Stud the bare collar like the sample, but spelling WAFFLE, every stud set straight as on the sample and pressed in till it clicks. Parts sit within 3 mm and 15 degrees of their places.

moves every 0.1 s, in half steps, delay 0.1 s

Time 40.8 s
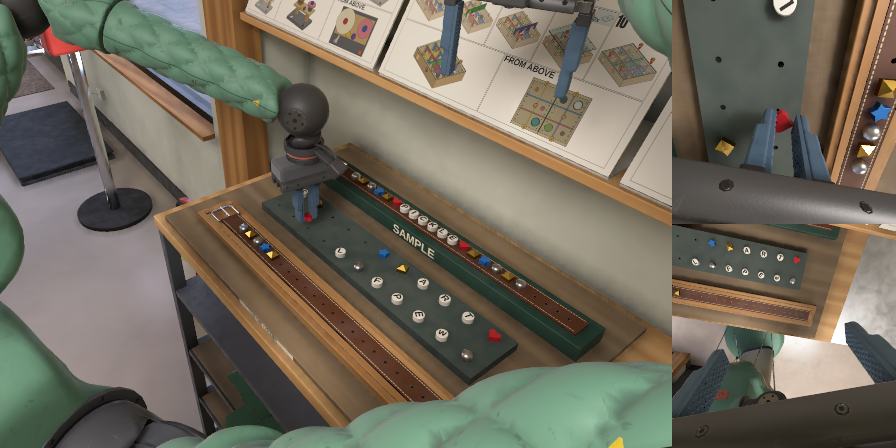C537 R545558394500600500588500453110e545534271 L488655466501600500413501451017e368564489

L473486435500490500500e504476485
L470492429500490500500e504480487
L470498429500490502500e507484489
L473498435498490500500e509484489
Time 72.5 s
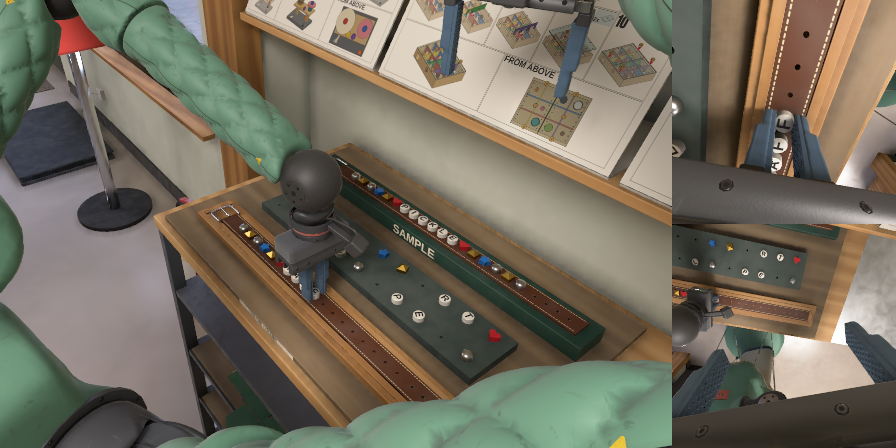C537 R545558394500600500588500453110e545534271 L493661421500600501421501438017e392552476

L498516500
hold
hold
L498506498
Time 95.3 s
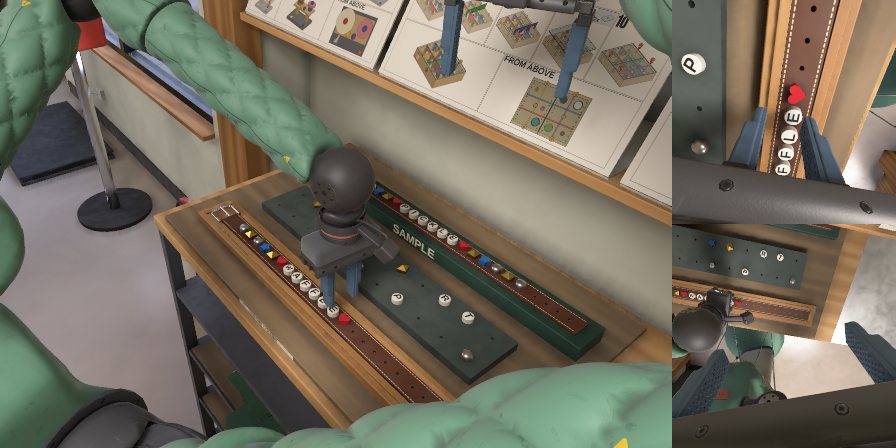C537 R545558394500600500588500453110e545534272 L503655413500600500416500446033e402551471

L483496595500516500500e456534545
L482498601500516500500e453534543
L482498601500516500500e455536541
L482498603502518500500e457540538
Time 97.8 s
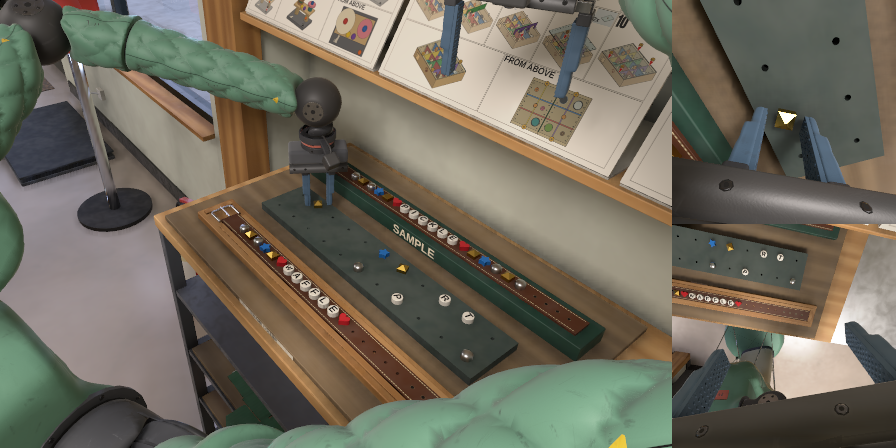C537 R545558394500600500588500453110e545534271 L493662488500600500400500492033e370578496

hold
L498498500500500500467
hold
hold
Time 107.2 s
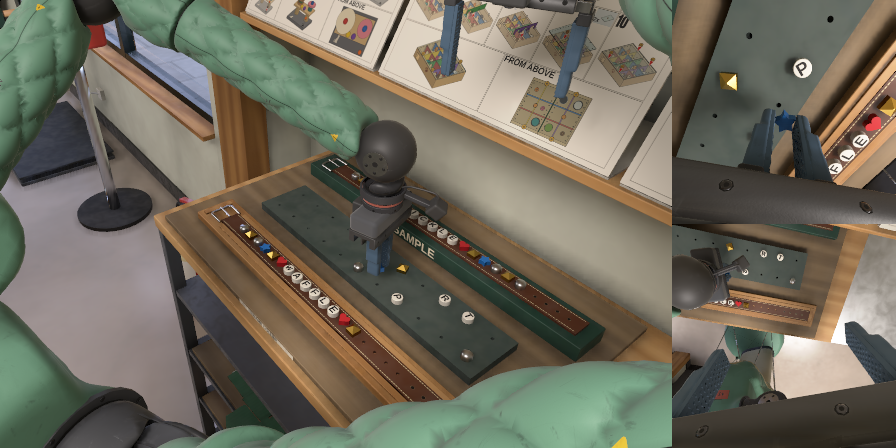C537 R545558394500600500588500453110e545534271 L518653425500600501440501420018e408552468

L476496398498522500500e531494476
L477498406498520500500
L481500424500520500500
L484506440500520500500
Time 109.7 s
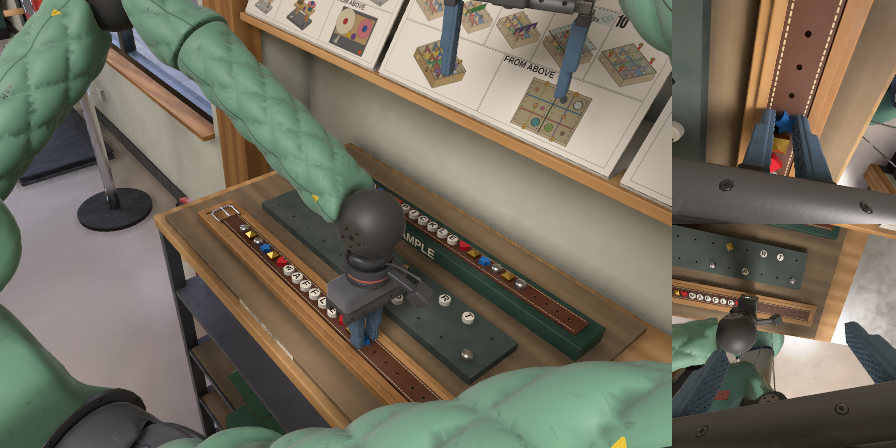C537 R545558394500600500588500453110e545534272 L512662396500600500421500438018e419552461

L498498500500500500515
hold
hold
L496496499
L496492499
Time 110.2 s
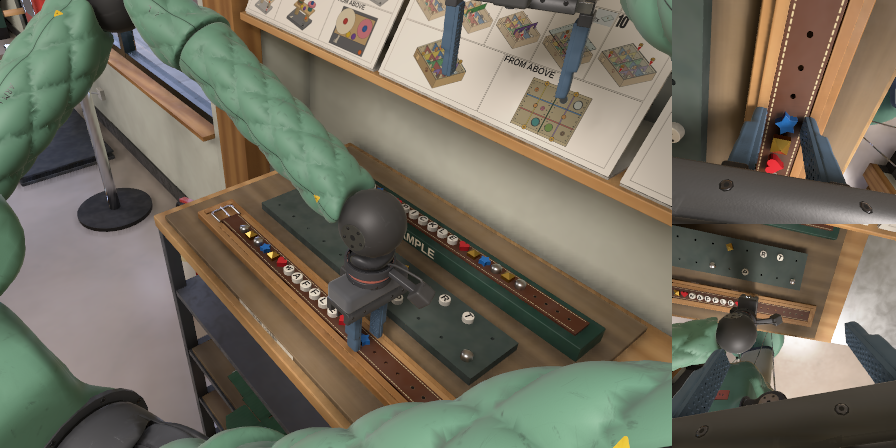C537 R545559394500600500588500453110e545534272 L513662396499600500421499438033e419552461

L496482499
L498472500
L497468510
L497470523
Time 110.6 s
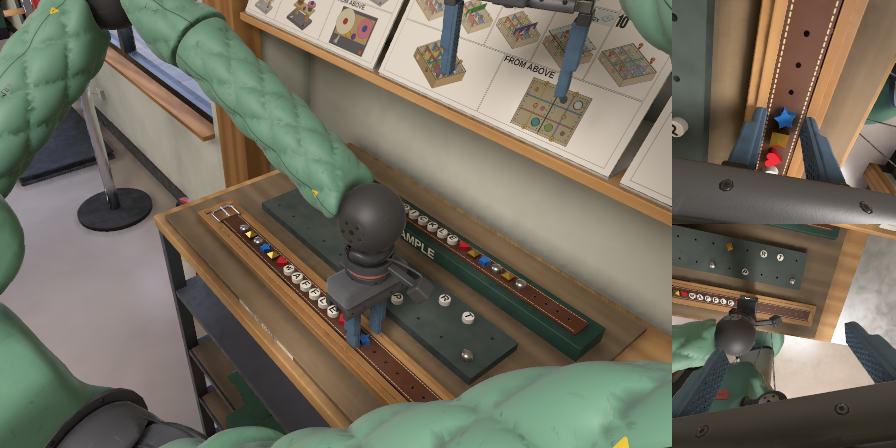C537 R545558394500600500588500453110e545534272 L512659396500600500421500438033e418551461

L497476539
L496482557
L496490575e472516530
L495496583
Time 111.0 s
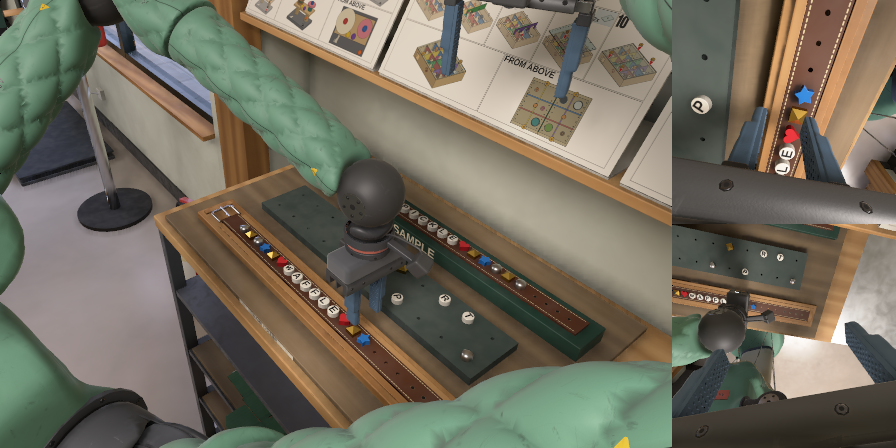C537 R545558394500600500588500453110e545534272 L512654404500600500421500438033e412551465

L496498587
L496498587
L497498583
L496498573502500498500e479518523
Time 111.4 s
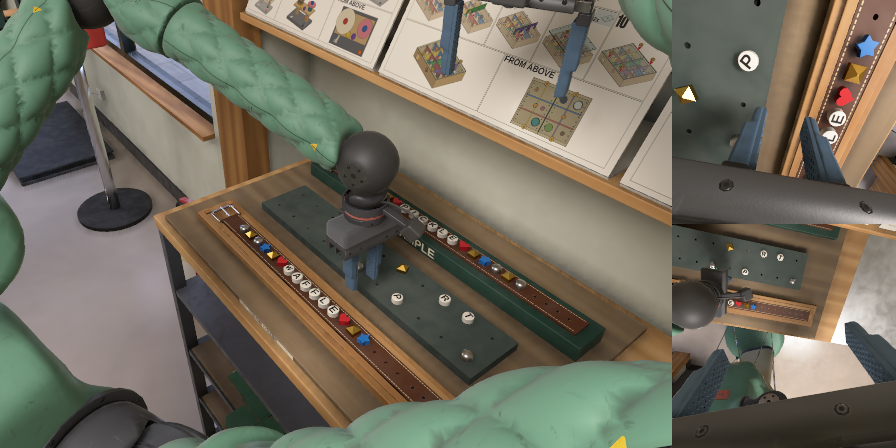C537 R545558394500600500588500453110e545534271 L512654423500600499421499439033e404555473

L496506559
L496514547
L496520531
L497516519
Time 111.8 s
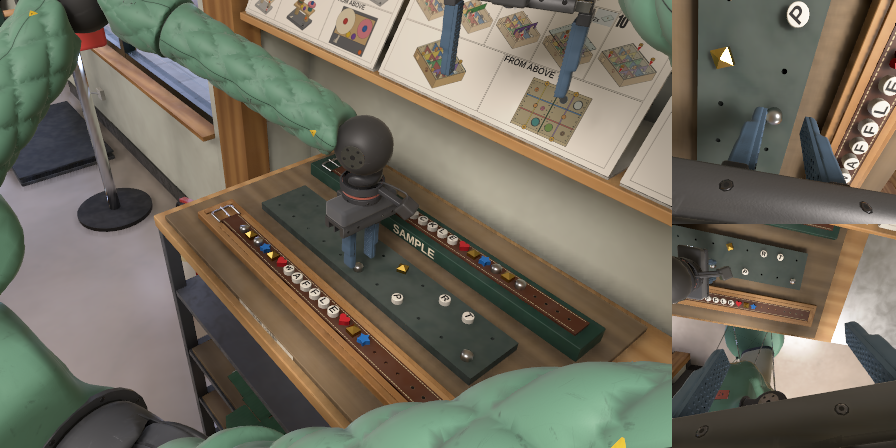C537 R545558394500600500588500453110e545534271 L512656436500600500421500439033e399558477

L497508508
hold
hold
L498508498
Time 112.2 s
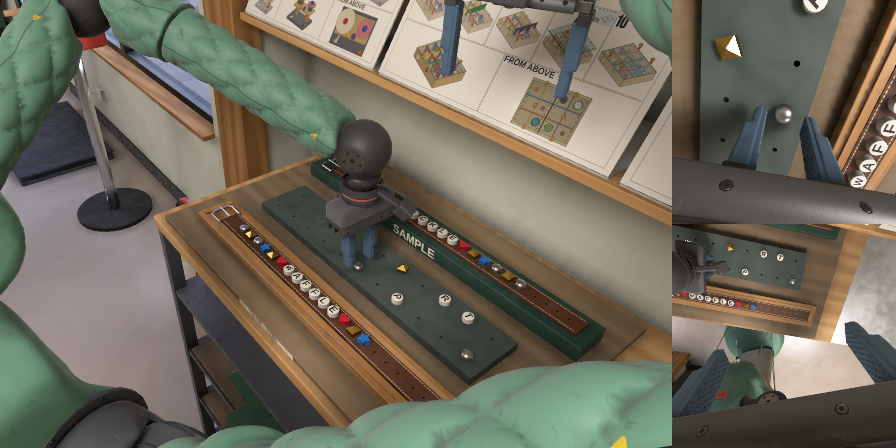C537 R545558394500600500588500453110e545534271 L512659439500600500421500439033e399560478

L498518498
L498518500
L496512501
L496506499
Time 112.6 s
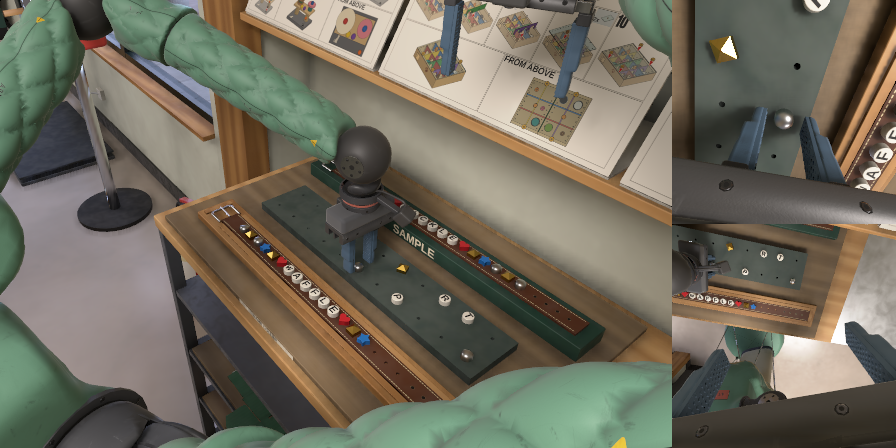C537 R545558394500600500588500453110e545534271 L512662439500600500421500439033e400561479

hold
L498496498
L498496500500500500467
hold
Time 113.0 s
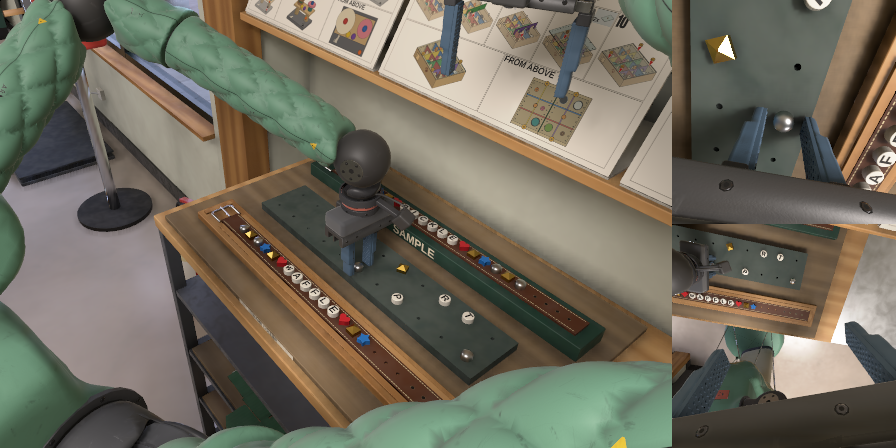C537 R545558394500600500588500453110e545534271 L512663439500600500421500439033e400562479

hold
hold
hold
hold
L498494498
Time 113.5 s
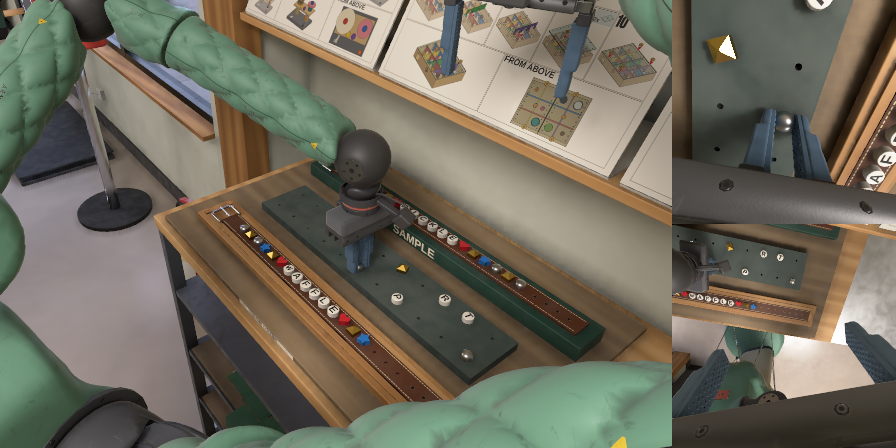C537 R545558394500600500588500453110e545534271 L512663439500600500421500439018e400562479

L498484498
L497472496e503492494
L498464488
L498462474
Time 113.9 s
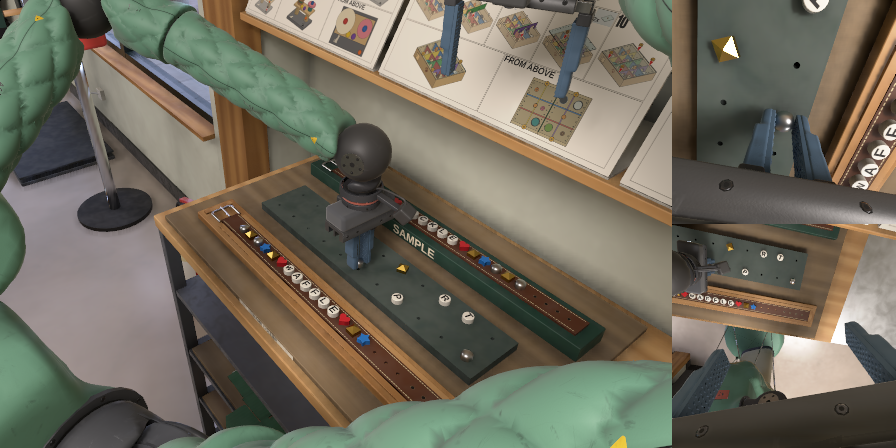C537 R545558394500600500588500453110e545534271 L512659439500600500421500439018e400560479

L502468453
L505474435
L506486414
L507494404e552486465
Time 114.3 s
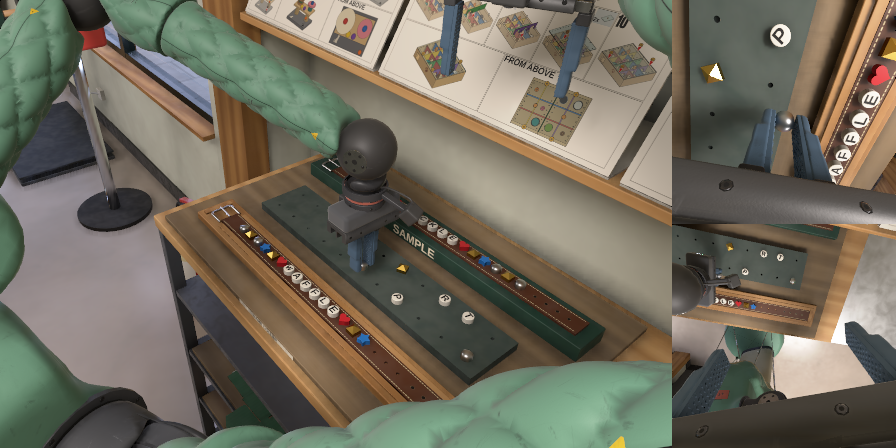C537 R545558394500600500588500453110e545534271 L513653428500600500421501438018e402556475

L506496398e555484458
L506496400e555488458
L505498408
L506498414
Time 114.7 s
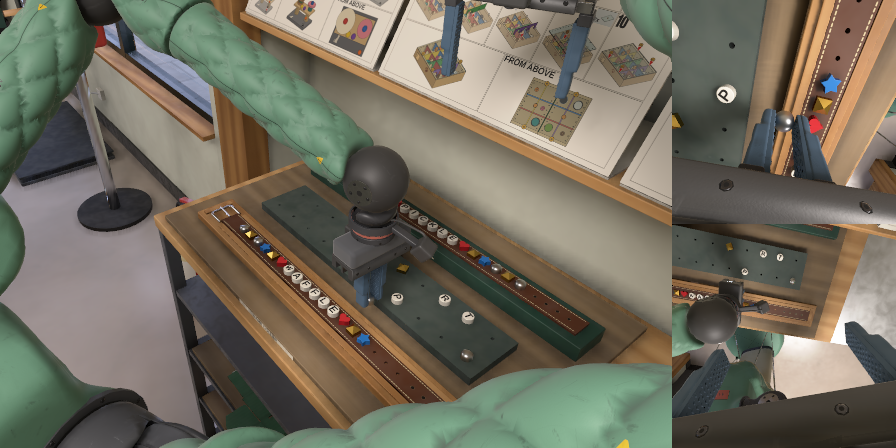C537 R545558394500600500588500453110e545534271 L515653407500600501421501439018e411551466

L504500429
L502504443
L499506464
L499506476
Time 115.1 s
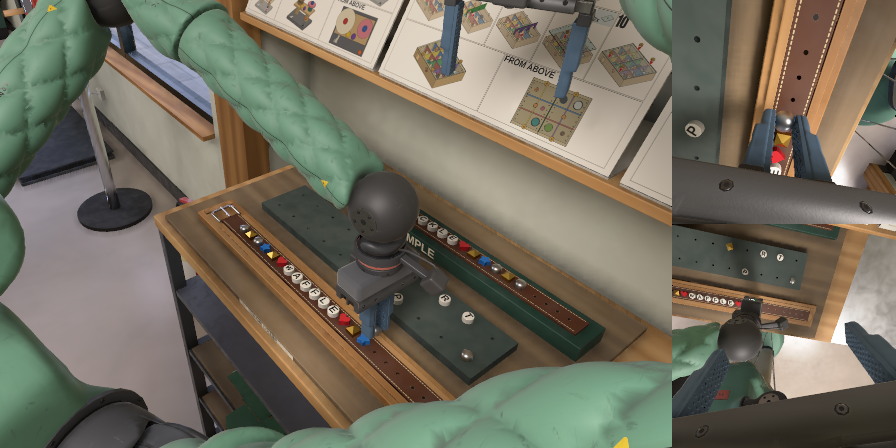C537 R545558394500600500588500453110e545534272 L516654393500600500421500439018e419549459

hold
hold
hold
L496508499
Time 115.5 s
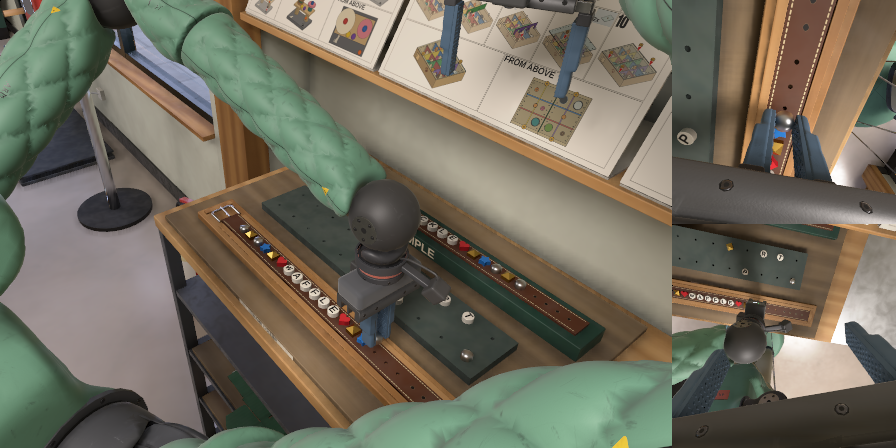C537 R545558394500600500588500453110e545534272 L516655391500600500421500439018e421550458

L496518499e516510498
L498522498
L498518500
L498516498
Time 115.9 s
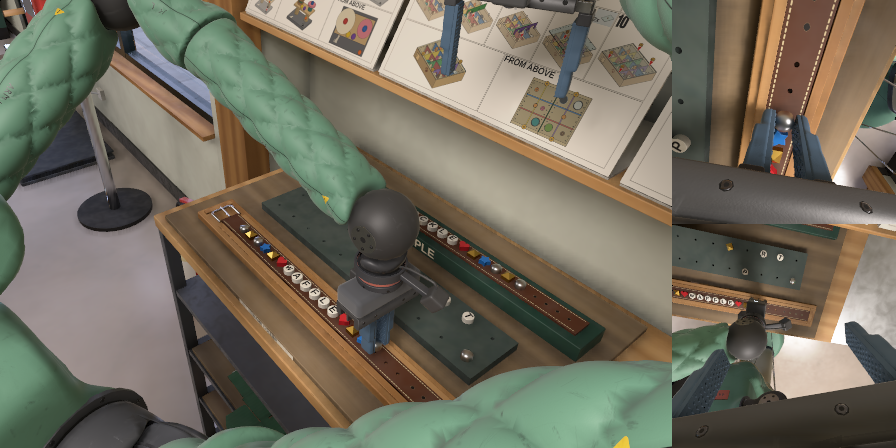C537 R545558394500600500588500453110e545534272 L516659391500600500421500439018e422550457

L498512498
L498510500
L498510500
L498512500
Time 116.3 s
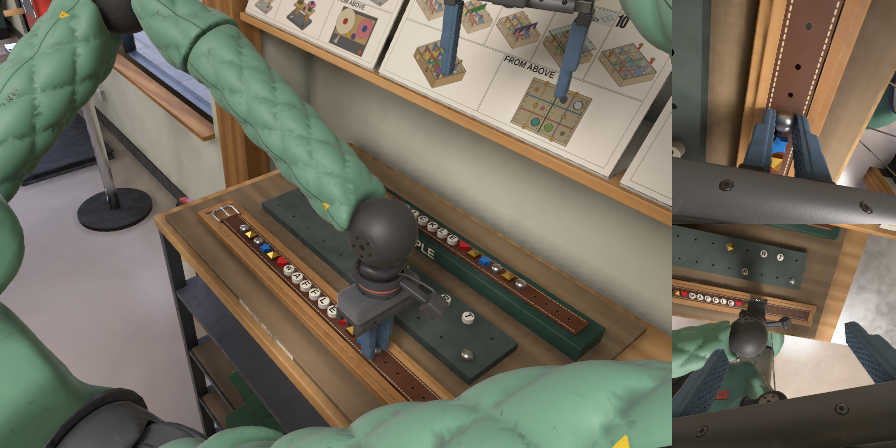C537 R545558394500600500588500453110e545533272 L516661391501600500421500439018e423551458

L498516500
hold
hold
hold
hold
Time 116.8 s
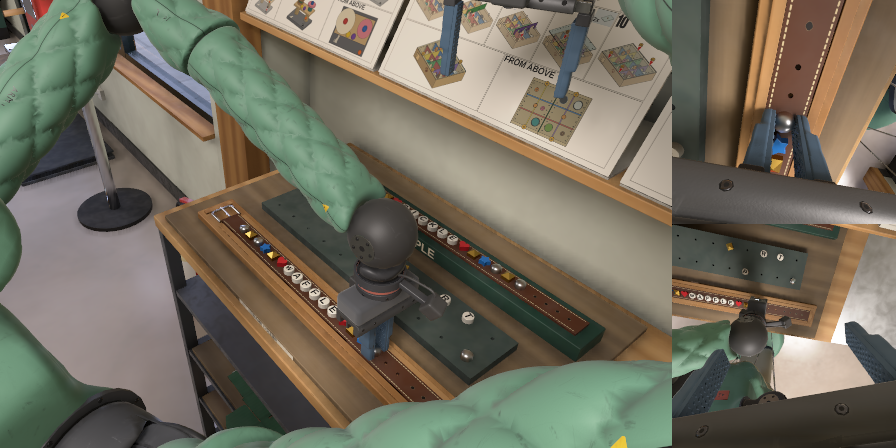C537 R545558394500600500588500453110e545534272 L516662391500600500421500439018e424552458

L498504500
L498498500500500500515
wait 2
L496496499
L495492497
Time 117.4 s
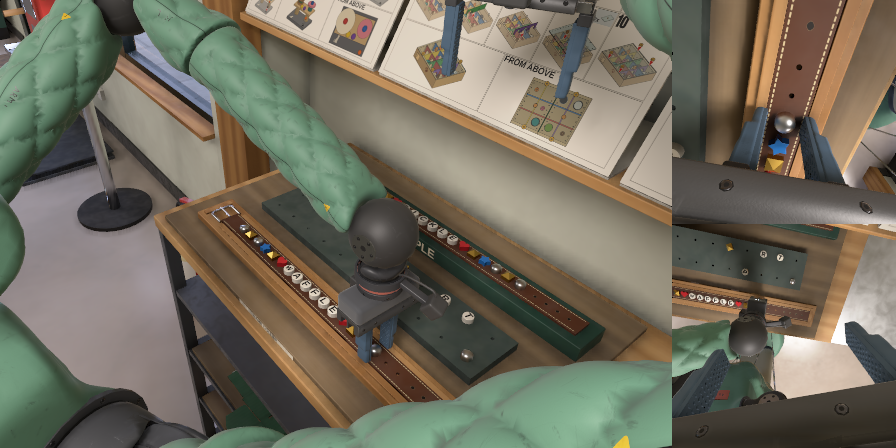C537 R545559394500600500588500453110e545534272 L516662391500600500421500439033e424552458

L498482498
L498472502500498500500
L501468510500494500500
L505470523500488500500
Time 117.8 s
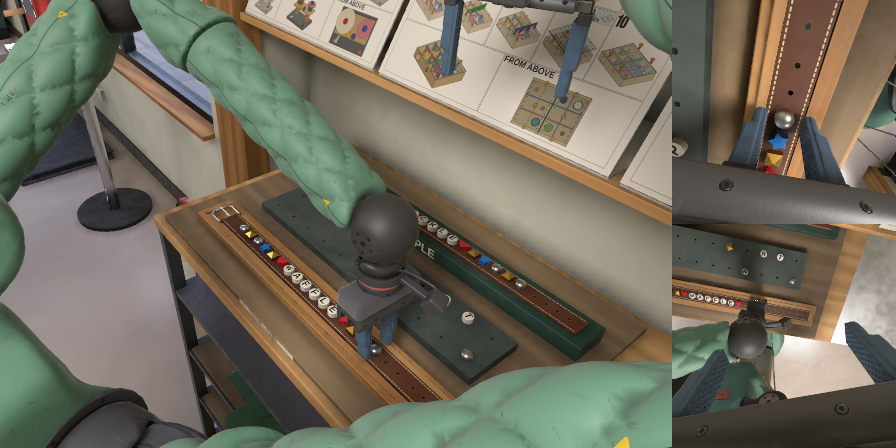C537 R545558394500600500588500453110e545534272 L516659391500600500421500438033e422551458

L510476545500484500500e489500508
L517482566500482500500e488506514
L523488582500482500500e491516521
L527496591500482500500e495524525
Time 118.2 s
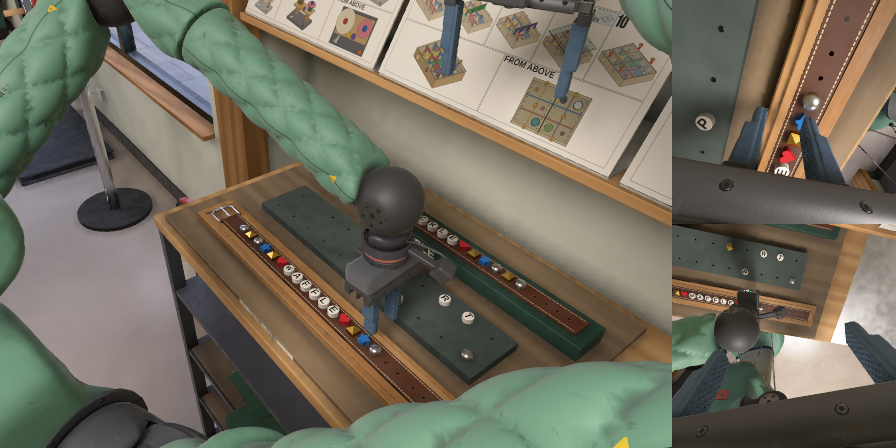C537 R545558394500600500588500453110e545534272 L519654400500600500428500430033e418549459

L528496599502482500500
L528498597502482500500
L527496591500480500500
L524500584500480500500e504524516
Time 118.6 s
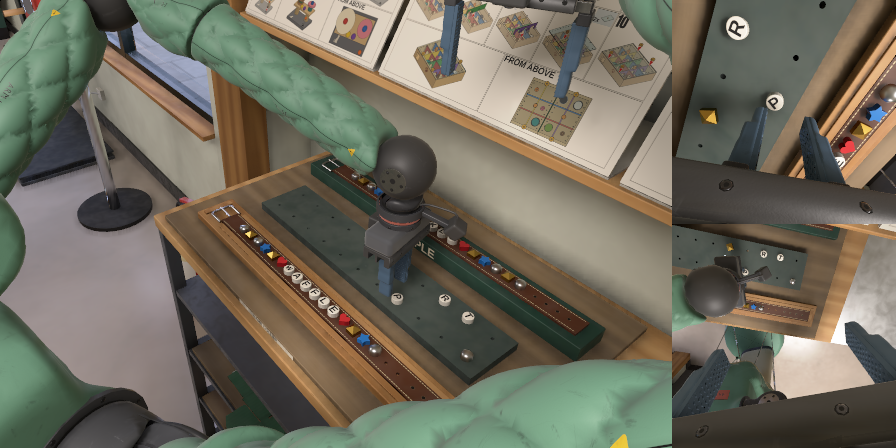C537 R545558394500600500588500453110e545534272 L525654420500600500438500421033e416553465

L520506570502480498500
L515514552502482498500
L509518535502486500500
L505516522502490500500
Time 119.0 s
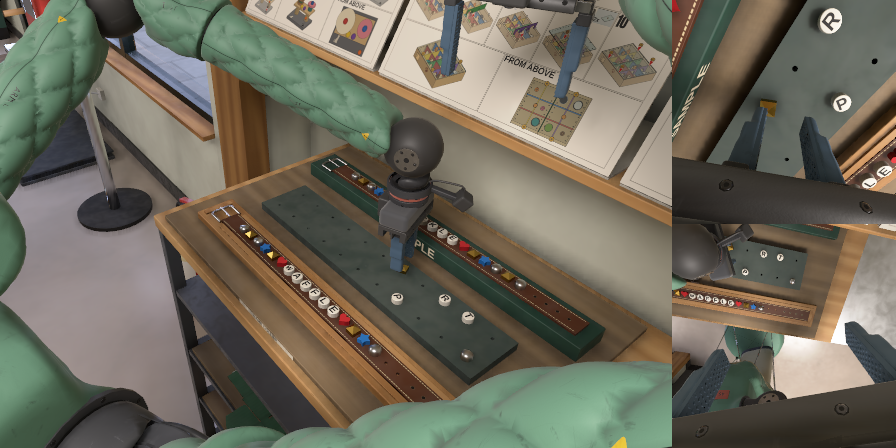C537 R545558394500600500588500453110e545534271 L530656436500600500450500413033e415556467

L501510510
hold
hold
hold
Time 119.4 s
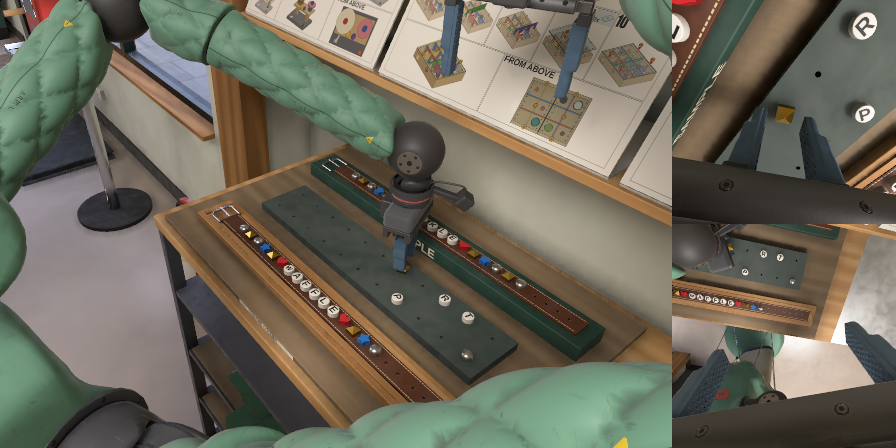C537 R545558394500600500588500453110e545534271 L531659439500600501454500411033e416558468

L496506499
L496516499
L498518498
L498512498
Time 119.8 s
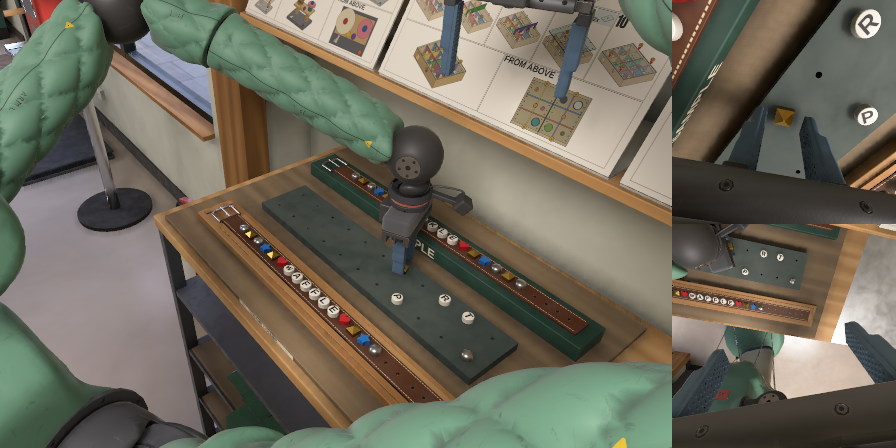C537 R545558394500600500588500453110e545534271 L531661439500600501454500411033e417559468

L498506498
hold
hold
L496496501500500500467
hold
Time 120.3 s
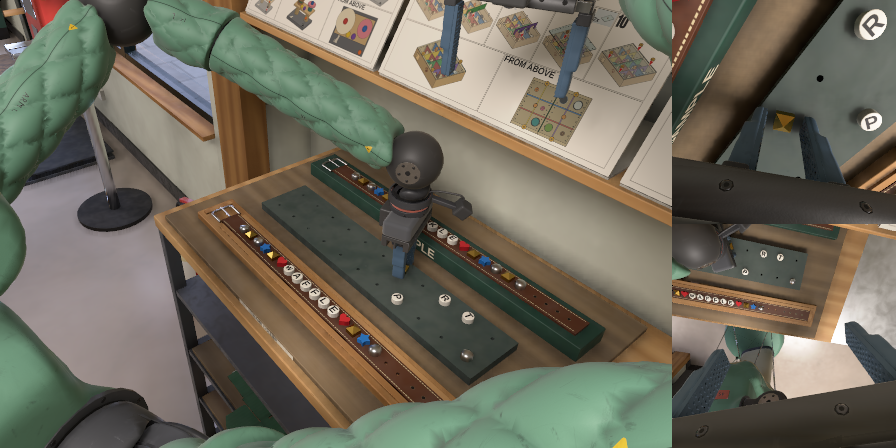C537 R545558394500600500588500453110e545534271 L531663438500600501454501411033e417559468

hold
hold
hold
hold
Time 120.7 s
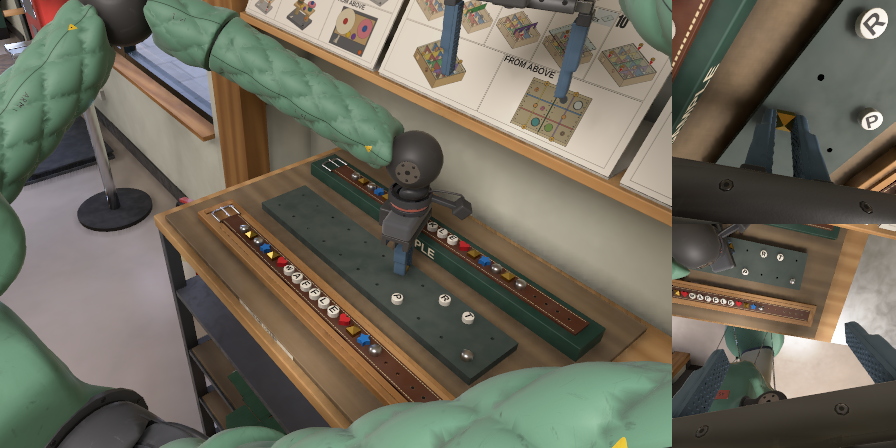C537 R545558394500600500588500453110e545534271 L531663439500600501454500411016e417560469

L498494498
L498484498
L497470496
L494462487500504500500
L492462473500510500500e503492492
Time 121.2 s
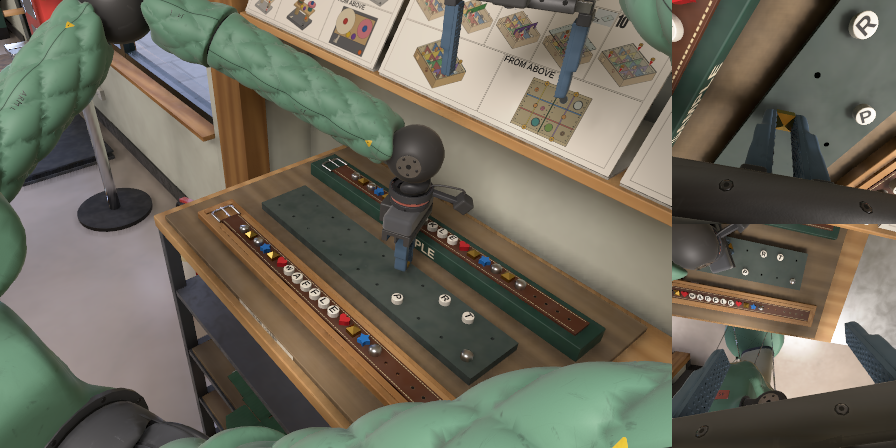C537 R545558394500600500588500453110e545534271 L531659438500600501454501411016e416558468

L487470449500516500500e508490487
L482478428500518500500e512490486
L479484408500518500500e518490481
L476492396498518500500e523492477
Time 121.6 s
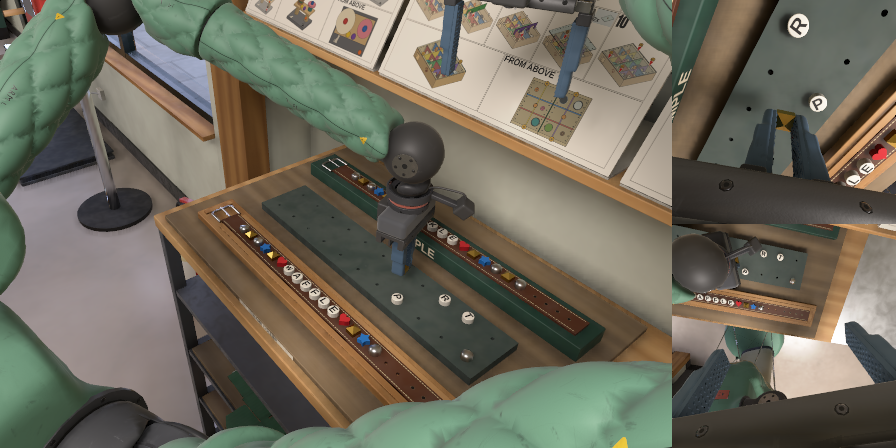C537 R545558394500600500588500453110e545534271 L528654426500600501444501417016e416554465

L475498390498520500500e527494474
L475498390500520500500e530494472
L476496396500518500500e533496473
L477498406498518500500e531500476
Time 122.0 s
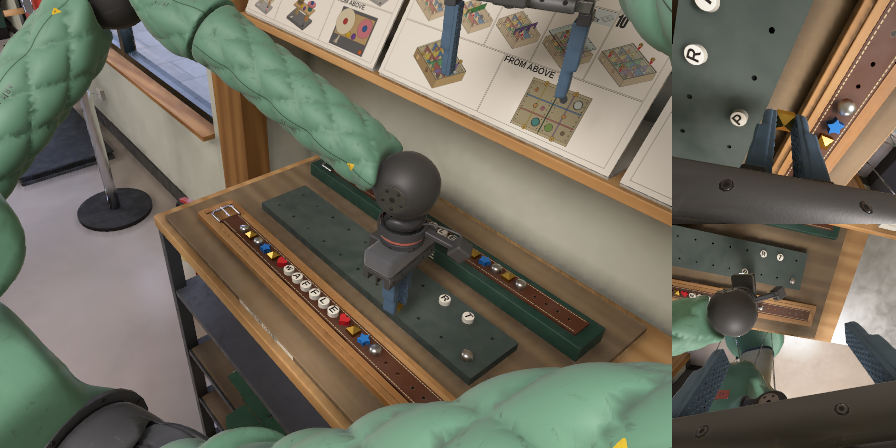C537 R545558394500600500588500453110e545534271 L524653403500600501433501426016e420550459

L481502422498520500500
L484504440498518500500
L488506459500514500500
L493506477500510500500
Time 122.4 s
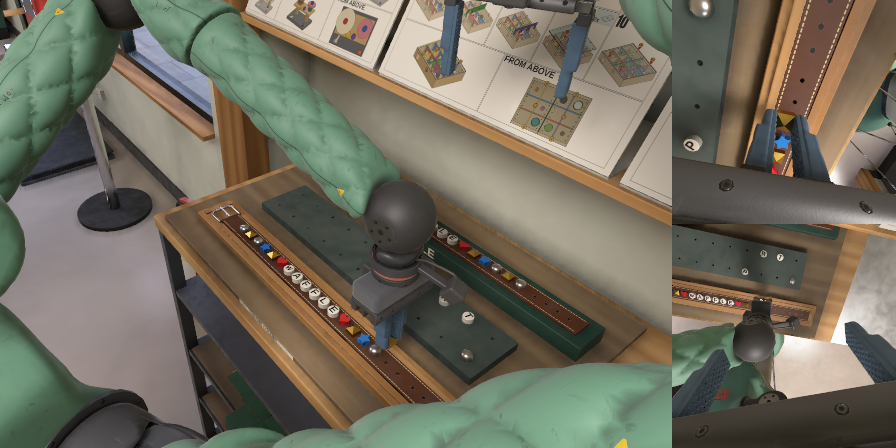C537 R545558394500600500588500453110e545534272 L520654388500600500424500435016e424549454

L496502488
hold
L496496499
hold
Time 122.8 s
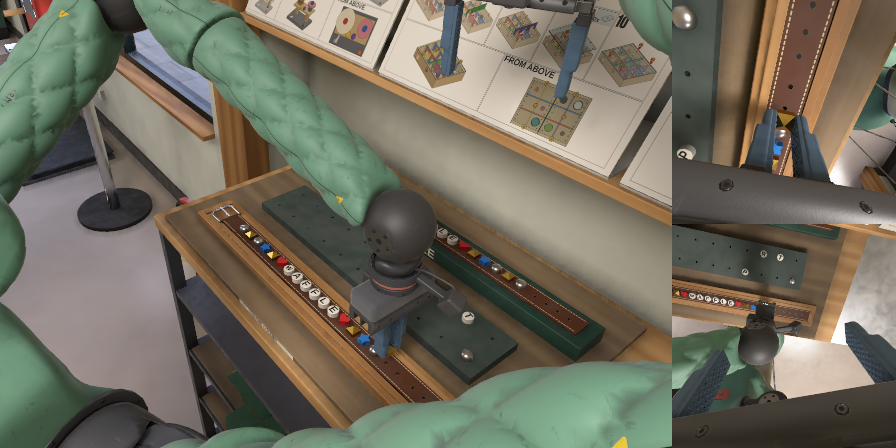C537 R545558394500600500588500453110e545534272 L520655386500600500422500438016e426550454

hold
hold
L498508498
L498518498
L498522500
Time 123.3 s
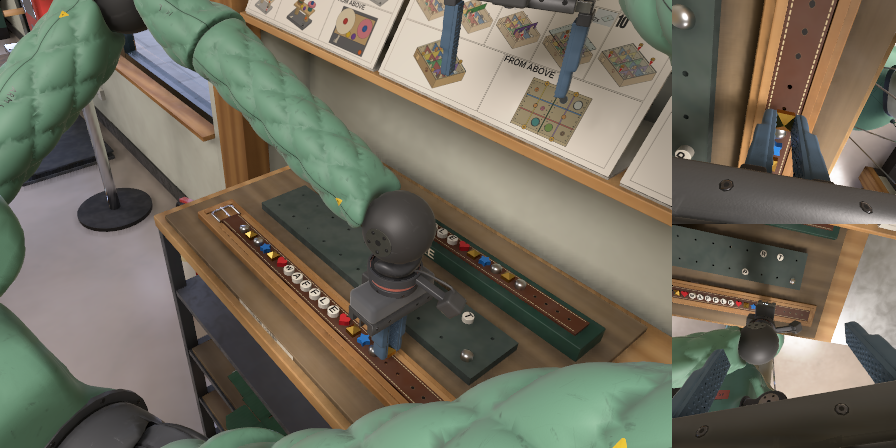C537 R545558394500600500588500453110e545534272 L520657386500600500422500438016e426550454

L498520500
L496516499
L496514499
L498510500
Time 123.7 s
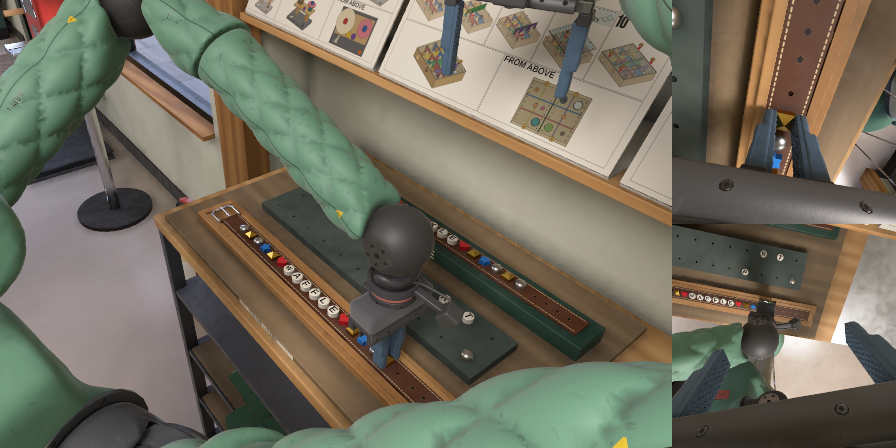C537 R545558394500600500588500453110e545534272 L520661386500600500422500438016e428552454

L498512500
L498514500
L498516500500502500500
hold
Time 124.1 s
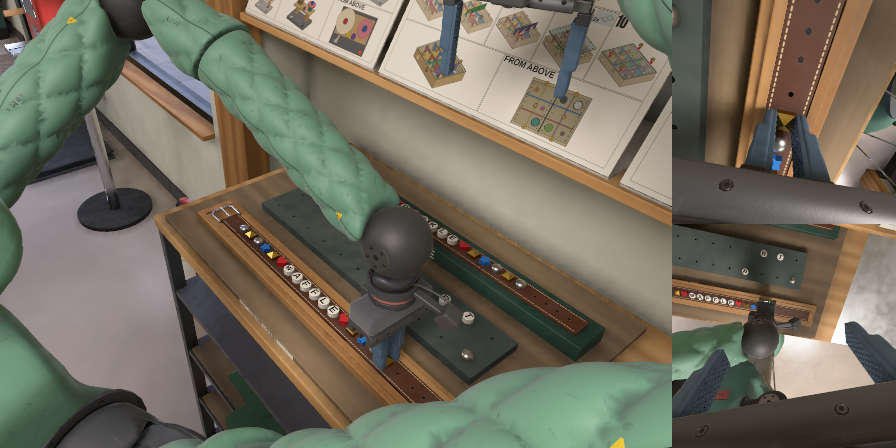C537 R545558394500600500588500453110e545534272 L520661386500600500422500438016e428552454

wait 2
L498506500
L498498500500500500517e506500497
Le506500497
L498496498
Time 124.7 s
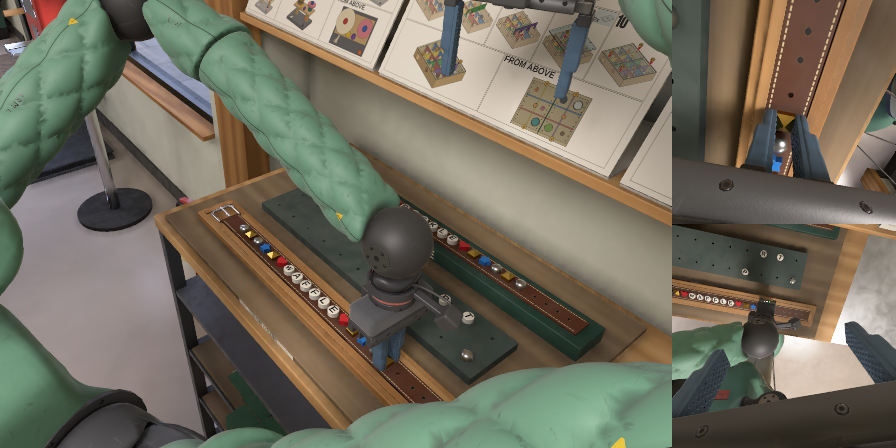C537 R545559394500600500588500453110e545534272 L520662386500600500421500438024e428552454

hold
L496492499
L496482499
L498472500
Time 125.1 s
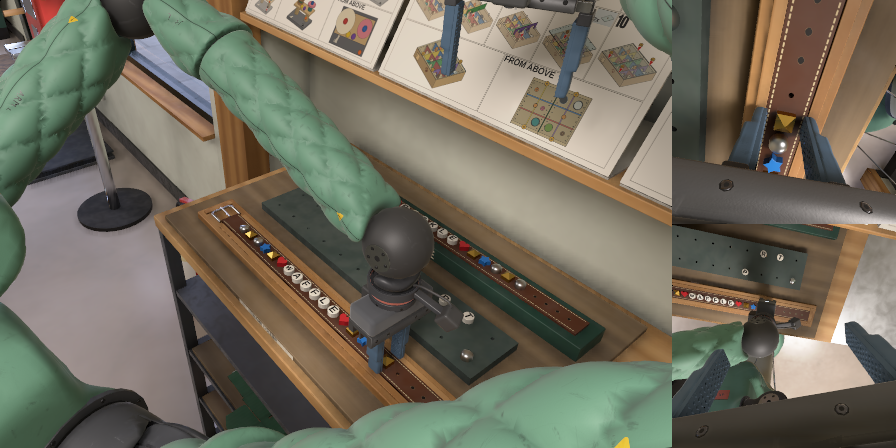C537 R545558394500600500588500453110e545534272 L520662386500600500421500438033e428552454

L506468501
L518470501
L535476503
L551482505
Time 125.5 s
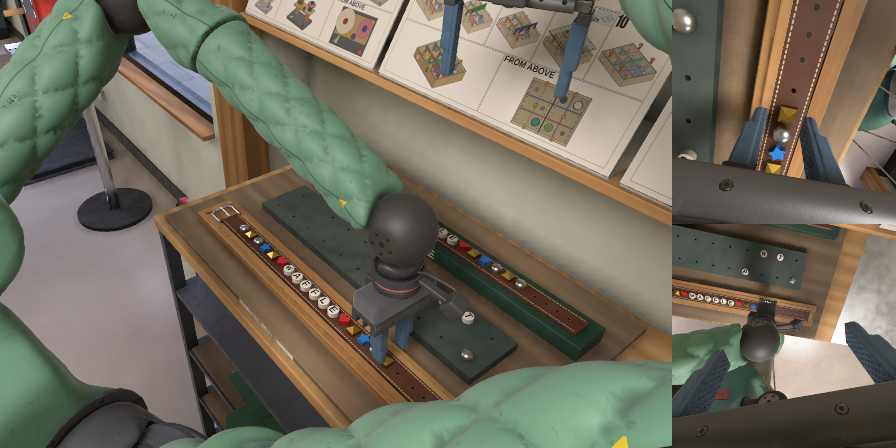C537 R545558394500600500588500453110e545534272 L522656387500600500421500438033e427551454

L566490507
L572494508
L572498508
L566500507e549532477
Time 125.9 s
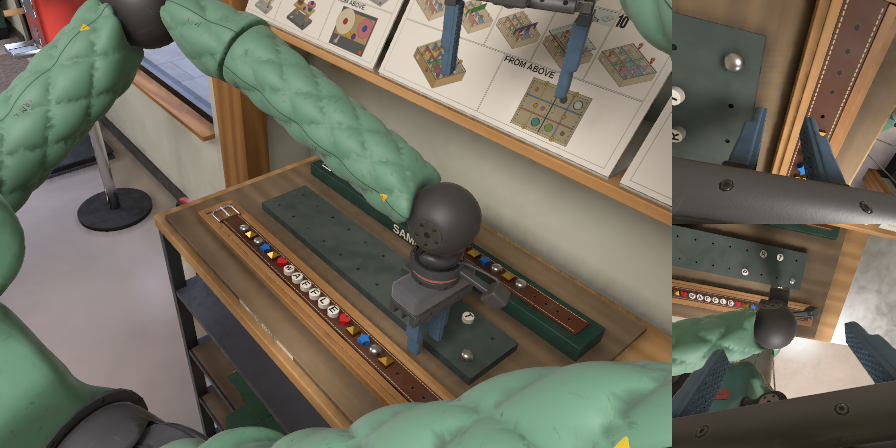C537 R545558394500600500588500453110e545534272 L535654388499600500421499438033e434555451

L553506507
L543514504
L527518504
L514518502
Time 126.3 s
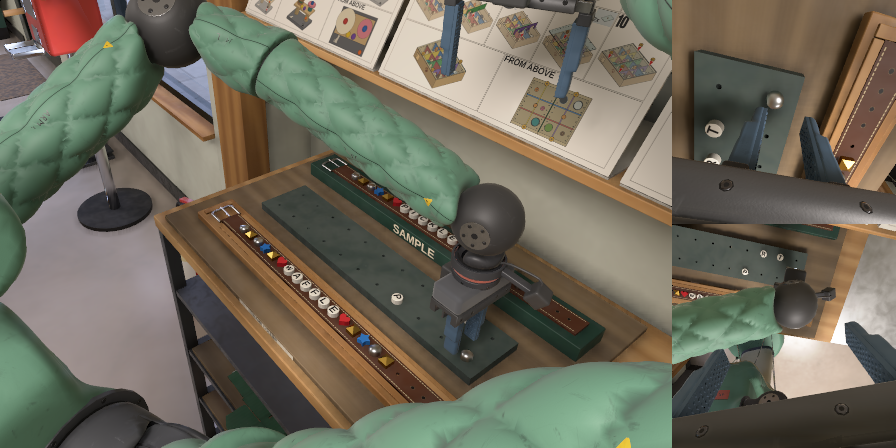C537 R545558394500600500588500453110e545533272 L548656390499600500421499438033e442560447

hold
hold
L498496498
hold
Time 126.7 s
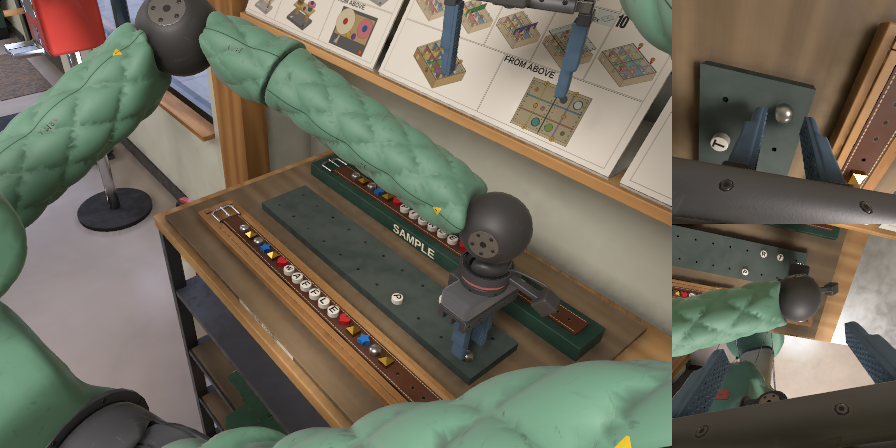C537 R545558394500600500588500453110e545533272 L550659390500600500421500438033e444562447

L498500500
L498508500
L498516498
L496516499
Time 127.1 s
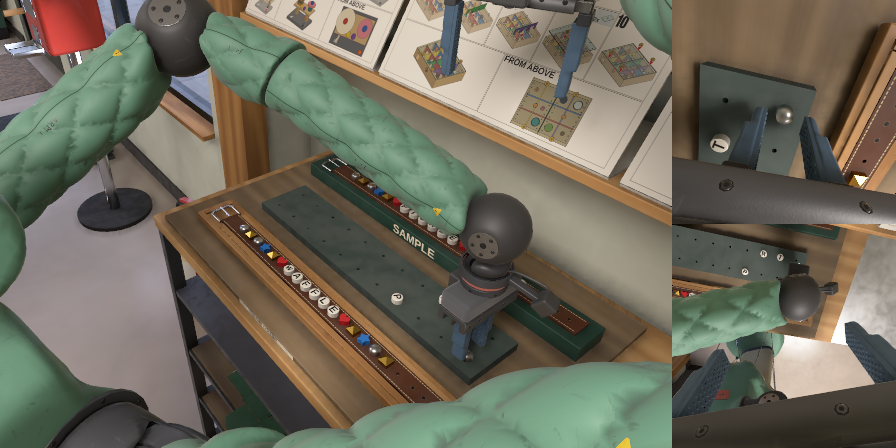C537 R545558394500600500588500453110e545533272 L550659390500600500421500438033e444563447

L496512499
hold
L498500498
L498498500500500498467
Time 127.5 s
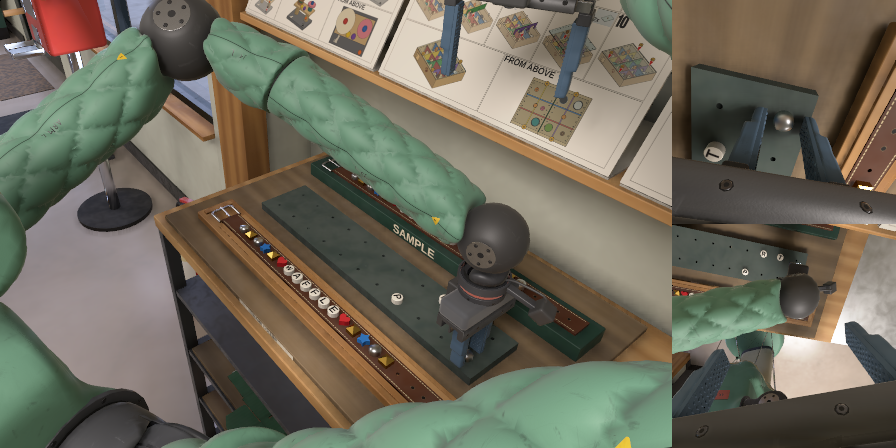C537 R545558394500600500588500453110e545533272 L550663390500600500421500438033e445564447

hold
hold
hold
L498494498
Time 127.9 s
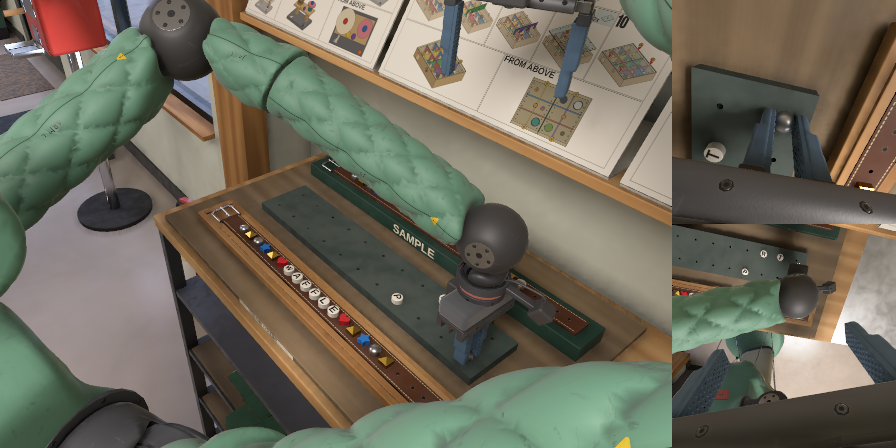C537 R545558394500600500588500453110e545533272 L550663390500600500421500438017e445564447

L498482498
L496470499
L485462496
L473462492
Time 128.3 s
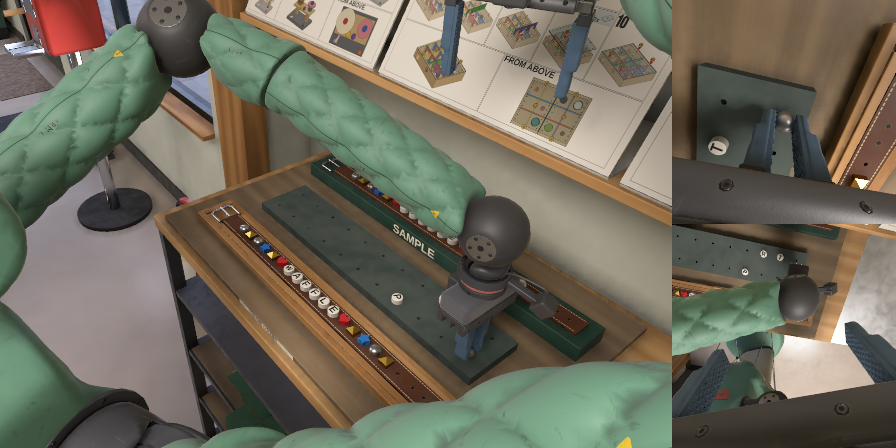C537 R545558394500600500588500453110e545533272 L550659390501600500421500438017e444563447

L451468485e480476501
L434474479
L422484474
L420494473500500502500
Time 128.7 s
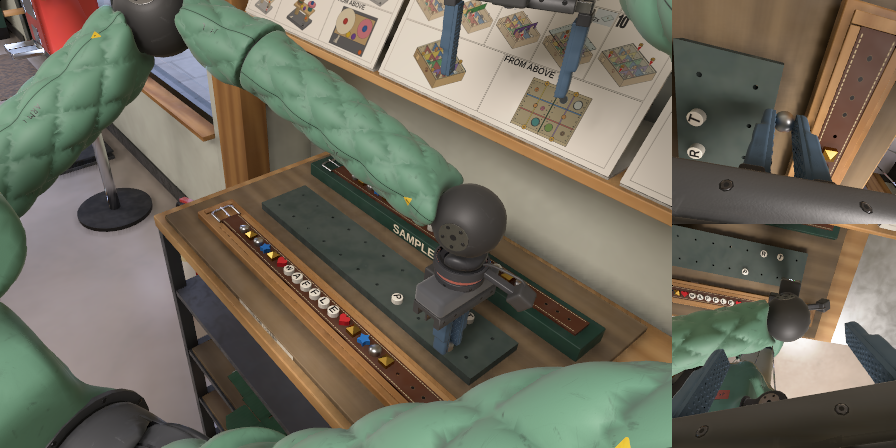C537 R545558394500600500588500453110e545533272 L539653386501600500421501438017e438556448

L428502476
L445506481
L462506487
L475504491
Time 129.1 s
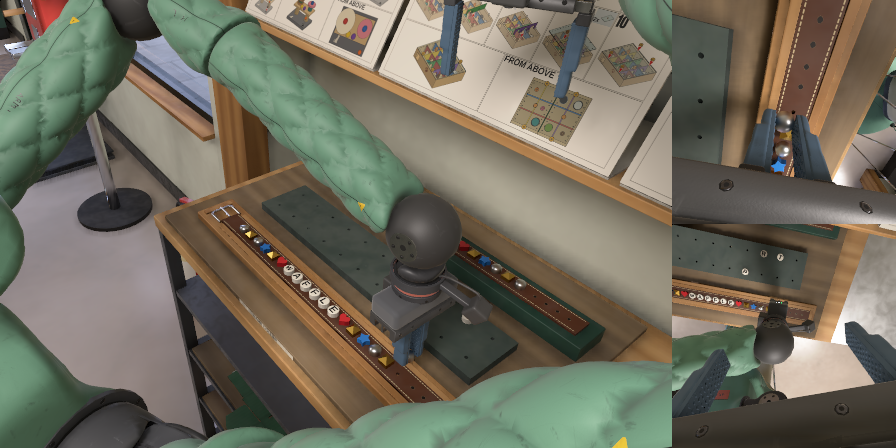C537 R545558394500600500588500453110e545534272 L526654382500600500421500438017e431551450

L487502496
hold
hold
hold
L496508499
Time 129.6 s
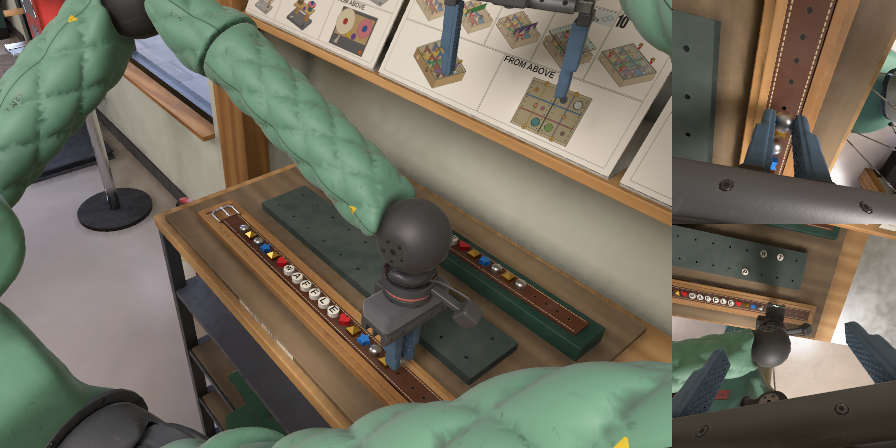C537 R545558394500600500588500453110e545534272 L524655381500600500421500438017e430551451

L496518499
L498520500e516512498
L498516500
L498514498
